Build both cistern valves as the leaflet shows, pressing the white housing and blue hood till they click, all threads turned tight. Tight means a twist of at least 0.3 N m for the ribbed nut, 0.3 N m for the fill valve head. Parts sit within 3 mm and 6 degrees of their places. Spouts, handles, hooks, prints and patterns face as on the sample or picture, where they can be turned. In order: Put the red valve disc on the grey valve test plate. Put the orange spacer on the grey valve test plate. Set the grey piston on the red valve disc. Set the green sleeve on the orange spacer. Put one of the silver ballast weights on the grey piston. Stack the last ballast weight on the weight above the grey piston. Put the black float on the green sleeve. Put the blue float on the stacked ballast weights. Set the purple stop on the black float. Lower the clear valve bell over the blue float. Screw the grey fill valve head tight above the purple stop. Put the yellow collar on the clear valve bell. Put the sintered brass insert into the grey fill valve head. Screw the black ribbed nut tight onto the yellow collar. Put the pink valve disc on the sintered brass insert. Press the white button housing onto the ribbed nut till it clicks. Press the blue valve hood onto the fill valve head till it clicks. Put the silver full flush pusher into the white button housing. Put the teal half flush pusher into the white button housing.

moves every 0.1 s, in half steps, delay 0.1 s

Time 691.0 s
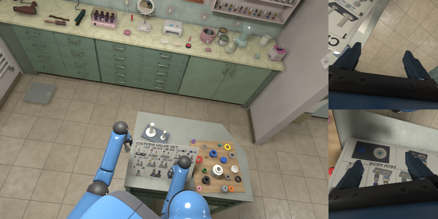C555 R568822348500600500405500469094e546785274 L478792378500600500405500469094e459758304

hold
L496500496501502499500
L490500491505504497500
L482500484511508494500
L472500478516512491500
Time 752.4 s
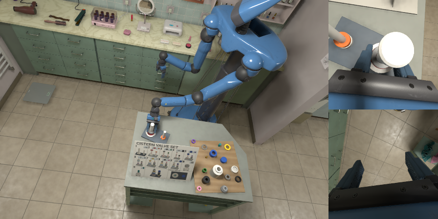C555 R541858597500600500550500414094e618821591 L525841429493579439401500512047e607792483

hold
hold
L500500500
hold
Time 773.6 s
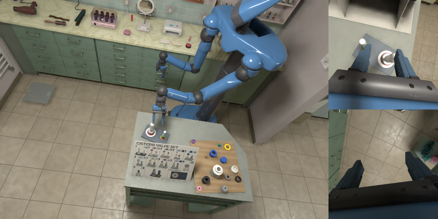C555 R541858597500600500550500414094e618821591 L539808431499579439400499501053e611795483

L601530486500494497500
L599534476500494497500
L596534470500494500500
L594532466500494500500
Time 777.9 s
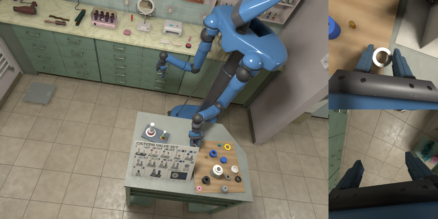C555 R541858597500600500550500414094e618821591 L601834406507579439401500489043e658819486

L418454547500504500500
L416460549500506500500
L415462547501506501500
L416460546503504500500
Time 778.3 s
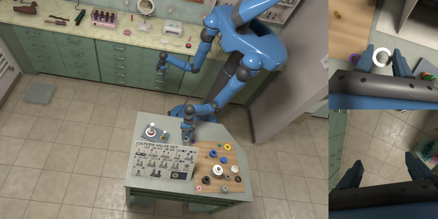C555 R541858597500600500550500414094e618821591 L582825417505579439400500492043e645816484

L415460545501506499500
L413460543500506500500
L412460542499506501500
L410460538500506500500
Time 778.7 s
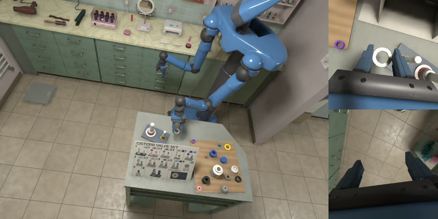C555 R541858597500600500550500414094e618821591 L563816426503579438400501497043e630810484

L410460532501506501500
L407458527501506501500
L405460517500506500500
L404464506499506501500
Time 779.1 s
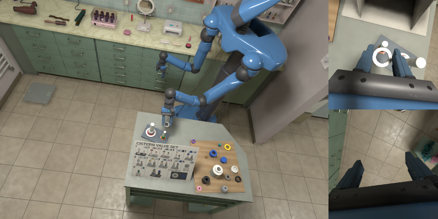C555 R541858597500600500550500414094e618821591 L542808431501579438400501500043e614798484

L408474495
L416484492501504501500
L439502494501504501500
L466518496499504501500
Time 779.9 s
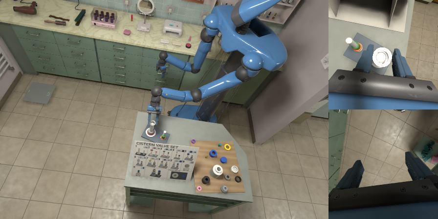C555 R541858597500600500550500414094e618821591 L525808430498579438400500504043e601784482

hold
L503508500501500501500
L503516500
L501520499
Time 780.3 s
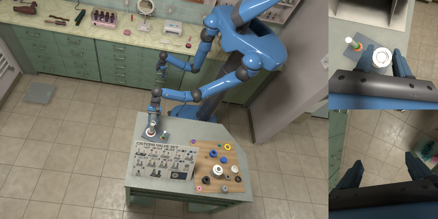C555 R541858597500600500550500414094e618821591 L525810430498579439400500504043e602785482

L501522499
L501536501
L501550501
L500560500
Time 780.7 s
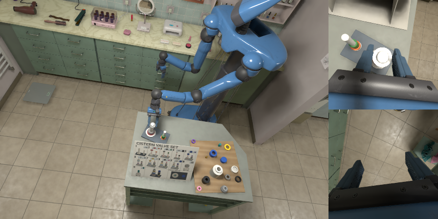C555 R541858597500600500550500414094e618821591 L525820429498579439400500504043e603787483

L500566500
L501564501
L501556501
L500540500
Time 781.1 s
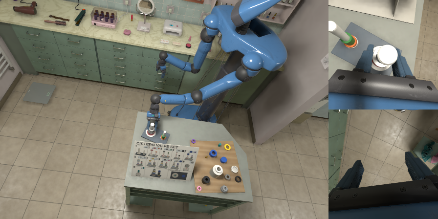C555 R541858597500600500550500414094e618821591 L525834429498579439400500504043e605789483

L500522500500500500511
L500508500
hold
hold
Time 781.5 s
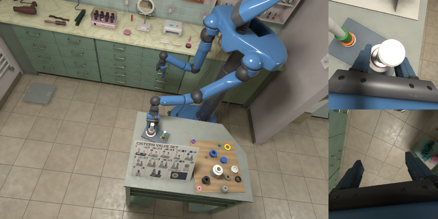C555 R541858597500600500550500414094e618821591 L525836429498579439400500504054e604789483

hold
hold
L501486501
L501468501
L500442500
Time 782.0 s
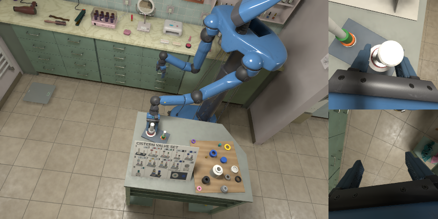C555 R541858597500600500550500414094e618821591 L525831430498579439400500504054e605789483

L500418500499500501500
L500400500
L508398500500500503504
L541420493502498504500
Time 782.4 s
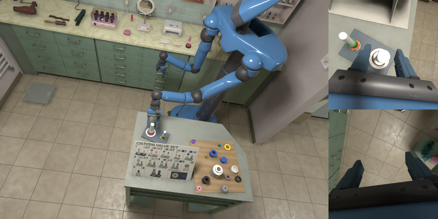C555 R541858597500600500550500414094e618821591 L526812430496579438400498504054e603787483

L577450486502496504500
L598478480502494504500
L608498478502492507500
L609508479502492507500
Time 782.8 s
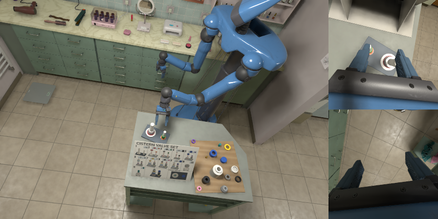C555 R541858596500600500550500414094e618821591 L548805426494580440400492500058e615799481

L609510479500492506500
L608512481500492506500
L609512482500492506500
L609512479502492504500
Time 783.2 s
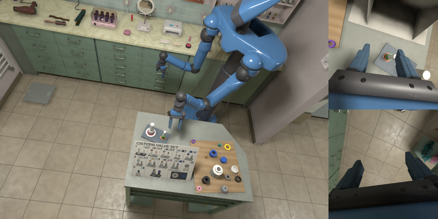C555 R541858597500600500550500414094e618821591 L569807422493579440401488495058e631810481

L611512478500492503500
L609512477501492501500
L607512473503490500500
L606510468503490500500
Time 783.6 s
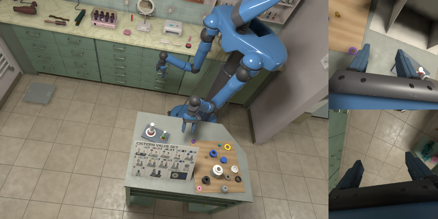C555 R541858597500600500550500414094e618821591 L596810416495580441402486488058e646816482

L604510464504490498500
L601512456504488498500
L598512448503488497500
L588510437504488496500
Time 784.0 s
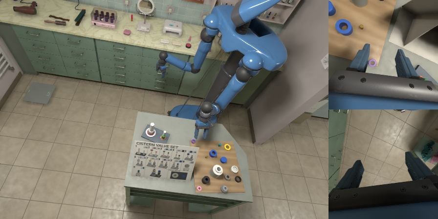C555 R541858597500600500550500414094e618821591 L615812407500582443403487481058e656818482

L576510426505488497500
L556510413508490497500
L538510403510490495500
L517508397508490497500
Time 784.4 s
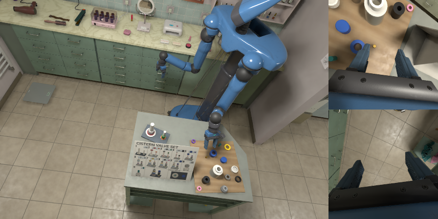C555 R541858597500600500550500414094e618821591 L629815386508586449405492471058e656816471

L497508395508492497500
L490510394508492497500
L488516396508492497500
L487524397510494498500
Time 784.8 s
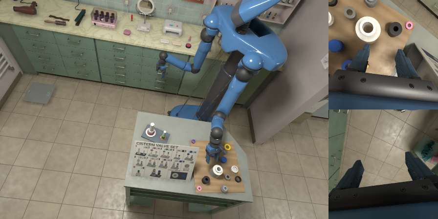C555 R541858597500600500550500414094e618821591 L628818362513589456406496465058e651807453

L489534401508494500500
L489546413507494498500
L489556431505496497500
L492554458503498500500
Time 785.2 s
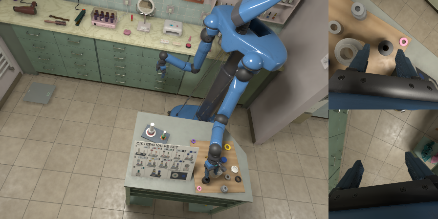C555 R541858596500600500550500414094e618821591 L626829345516591463408500461058e647795439

L493544481
L495528493500500500500
L497514500
hold
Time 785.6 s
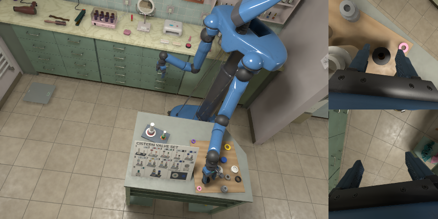C555 R541858597500600500550500414094e618821591 L626834343516592463408500461058e647794438

L499502501
hold
hold
L499508501
L500520503
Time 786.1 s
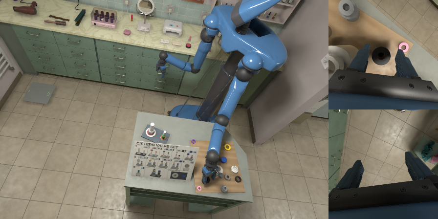C555 R541858597500600500550500414094e618821591 L625835344516591463408500461058e647794438

L501532501
L500538500
L500534500
L500522500
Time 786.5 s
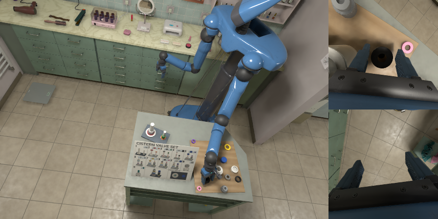C555 R541858597500600500550500414094e618821591 L626843344516592463408500461058e647795439

L500508500
hold
L501500501500500500496
hold
hold
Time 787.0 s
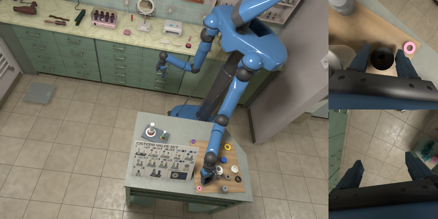C555 R541858597500600500550500414094e618821591 L626844344516591463408500461058e648795439

hold
L500498500500500500496
hold
L500498500499500499496
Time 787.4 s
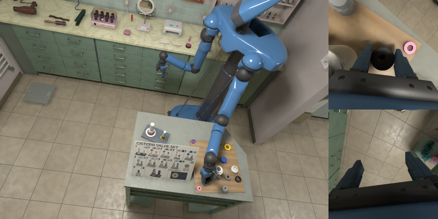C555 R541858597500600500550500414094e618821591 L626844344516591463408500461050e648795439

hold
L500500500500500500496
hold
L500498500
L500488500
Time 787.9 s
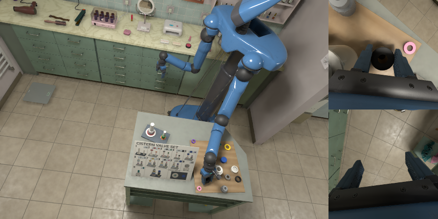C555 R541858597500600500550500414094e618821591 L626844344516591463408500461048e647795439

L500472500
L500446500499500501500
L500424503
L502410510497500500500
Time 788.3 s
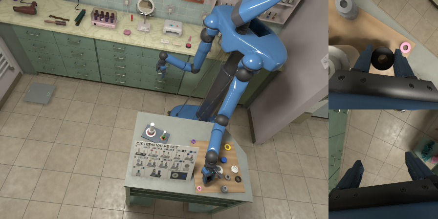C555 R541858596500600500550500414094e618821591 L626831344515591461408499461048e647795439

L503408524496502502500
L506430553496504502500
L512458583494506500500
L514480598494508500500
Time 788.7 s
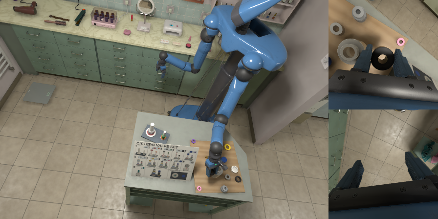C555 R541858596500600500550500414094e618821591 L627817358513589457406496465048e649801445

L513490603495508503500
L510494603493508502500
L502496603493510502500
L482494599495512503500
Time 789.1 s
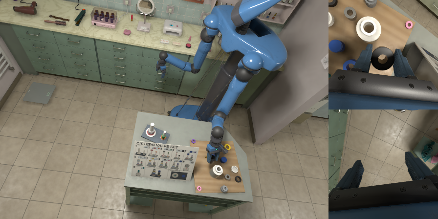C555 R541858597500600500550500414094e618821591 L628815380507587451404492472048e654812463

L461492591495512503500
L441494584495512503500
L425494575496514504500
L414492563499514504500
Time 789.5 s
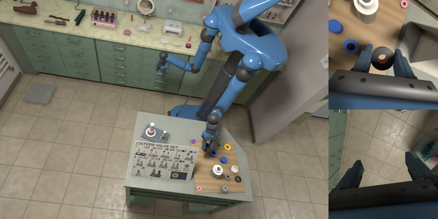C555 R541858597500600500550500414094e618821591 L614813398500585447402489482048e654816474

L408492552502512504500
L402494544502512504500
L399494538500512503500
L400492534500512503500
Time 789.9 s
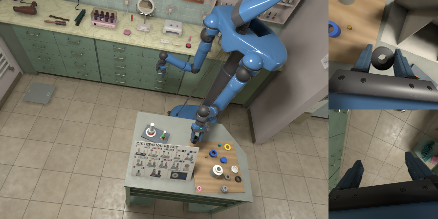C555 R541858596500600500550500414094e618821591 L593812407493585448401487491048e646814476

L400490531503512503500
L398490530503512500500
L397492529504512498500
L398492527505510497500
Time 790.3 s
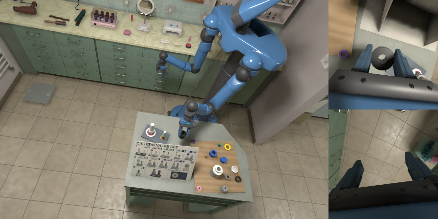C555 R541858597500600500550500414094e618821591 L570810414490586451401488499048e633809474

L402492525505510497500
L415496523508508491500
L430502521512504484500
L447508514510502485500
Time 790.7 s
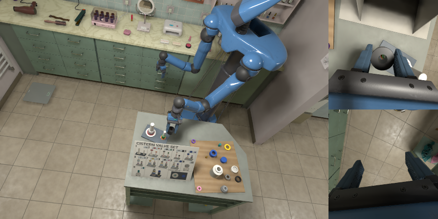C555 R541858597500600500550500414094e618821591 L552810419496590457400497503048e618799473

L465512509506502490500
L483510504
L496506502
L500504500
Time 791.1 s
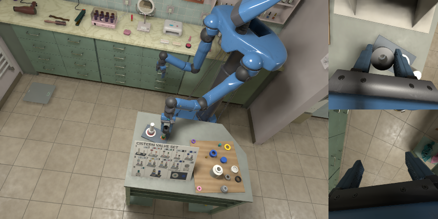C555 R541858597500600500550500414094e618821591 L549812419499591459400500503048e614795472

hold
hold
hold
L500506500501500499500
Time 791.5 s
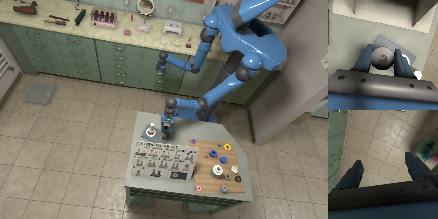C555 R541858597500600500550500414094e618821591 L549812419499591459400500503048e614795472

L501514501
L500518500501500501500
L500524500
L501536501
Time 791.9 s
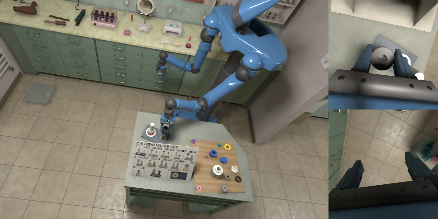C555 R541858597500600500550500414094e618821591 L548816419499592460400500503048e615796473

L501548501
L500552500
L500552500
L501540501
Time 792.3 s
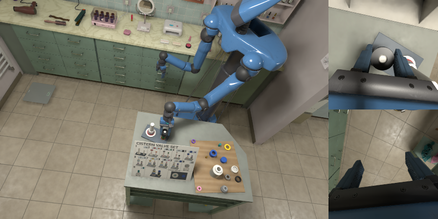C555 R541858597500600500550500414094e618821591 L549829420499592460400500503048e618800474

L501522501500500500510
L500510500
hold
hold
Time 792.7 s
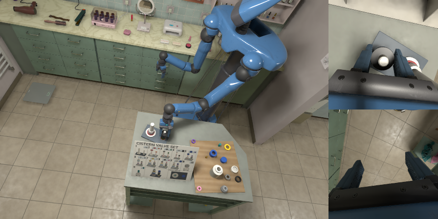C555 R541858597500600500550500414094e618821591 L549831420499592460400500503056e619800474

hold
hold
hold
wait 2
L500488500
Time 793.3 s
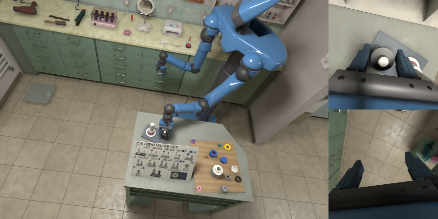C555 R541858597500600500550500414094e618821591 L549831420499592460400500503058e619800474

L500472500499500501500
L500448500497502503500
L506430500496502504504
L534434492493498505500
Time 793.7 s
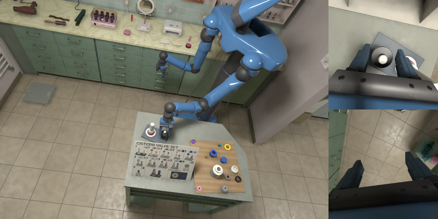C555 R541858596500600500550500414094e618821591 L549823420497591459400499504058e618799474

L566452483493492502500
L588480476494490500500
L598504472494490498500
L600518472493488496500
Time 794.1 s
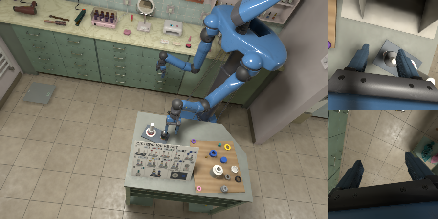C555 R541858597500600500550500414094e618821591 L564814416498589454400497499062e627805474

L599522473491488498500
L599522476494490498500
L601520474494490498500
L599520473493488496500
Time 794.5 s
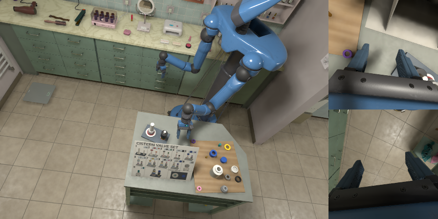C555 R541858597500600500550500414094e618821591 L586819410503586450400498491062e641813477

L599522473494488495500
L599522473496488496500
L599522473496488496500
L598522475493490496500
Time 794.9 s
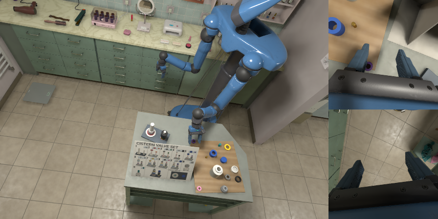C555 R541858597500600500550500414094e618821591 L608824404510584447402500482062e654818481

L598520475493490496500
L599520476494488498500
L596522476493490499500
L588524476493492499500
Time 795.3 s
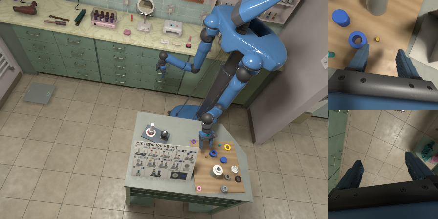C555 R541858597500600500550500414094e618821591 L632829398516581443403500474062e665820487

L577524480494492498500
L554522487496494499500
L534522492497496500500
L515516495
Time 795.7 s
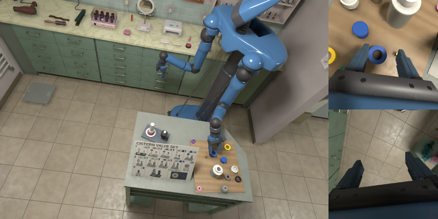C555 R541858597500600500550500414094e618821591 L644834395518579442405500470062e669821492

L506508500
L500502500
L500500500
L500500500
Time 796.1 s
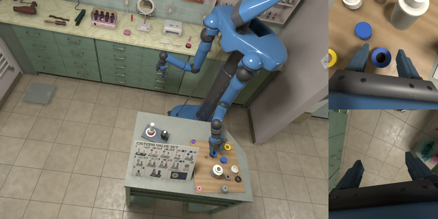C555 R541858597500600500550500414094e618821591 L646836394519579441405500469062e670821493

hold
L500502500
L500508500
L500518500
L499532501
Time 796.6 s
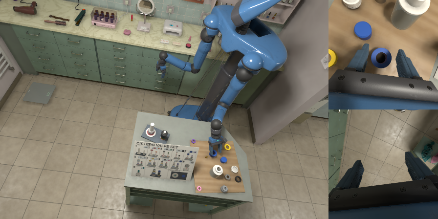C555 R541858597500600500550500414094e618821591 L646838394519579442405500469062e670821494

L499540501
L501534501
L501522501
L500510500
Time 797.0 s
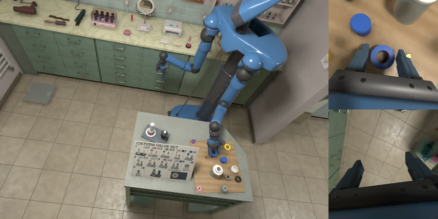C555 R541858597500600500550500414094e618821591 L646845394519579442405500469062e671821496

hold
hold
L500498500499500499496
hold
hold
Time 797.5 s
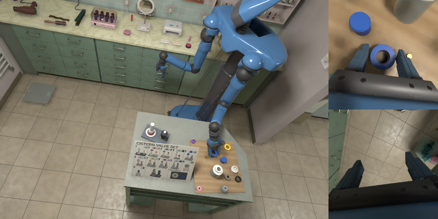C555 R541858597500600500550500414094e618821591 L646845394519578441405500469062e672821496

hold
L500500500
L500500500500500500496
hold
